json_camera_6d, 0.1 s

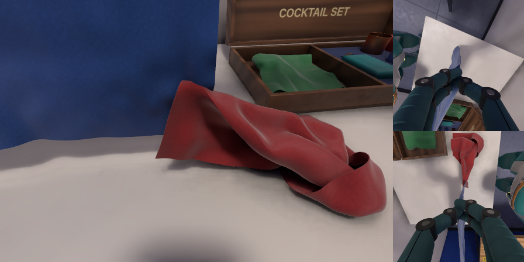R 8 -200 29, -9 68 72, 10 73 -68, 0, tips 0 0 144, 12 1 146, -12 6 148. L -243 -180 2, 3 68 74, -44 -65 62, 0, tips 0 -2 143, 12 -2 145, -12 -5 148. Base. Head -9 41. Camera 183, 0 -75 -66
{"right": {"position": [0.008, -0.200, 0.029], "rotation": [0.991, -0.008, 0.134, 0.097, 0.729, -0.678], "gripper": 0.000, "thumb": [0.000, 0.000, 0.144], "index": [0.012, 0.001, 0.146], "middle": [-0.012, 0.006, 0.148]}, "left": {"position": [-0.243, -0.180, 0.002], "rotation": [-0.896, 0.347, -0.276, -0.442, -0.651, 0.617], "gripper": 0.000, "thumb": [0.000, -0.002, 0.143], "index": [0.012, -0.002, 0.145], "middle": [-0.012, -0.005, 0.148]}, "base": [0.000, 0.000, 0.000], "head": [-0.150, 0.720]}

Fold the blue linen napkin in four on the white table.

{"right": {"position": [-0.003, -0.194, 0.034], "rotation": [0.991, -0.007, 0.133, 0.096, 0.730, -0.677], "gripper": 0.000, "thumb": [0.000, 0.022, 0.130], "index": [0.012, -0.017, 0.137], "middle": [-0.012, -0.016, 0.137]}, "left": {"position": [-0.254, -0.174, 0.008], "rotation": [-0.896, 0.347, -0.278, -0.443, -0.652, 0.615], "gripper": 0.000, "thumb": [0.000, -0.022, 0.130], "index": [0.012, 0.014, 0.137], "middle": [-0.012, 0.017, 0.136]}, "base": [0.000, 0.000, 0.000], "head": [-0.148, 0.719]}
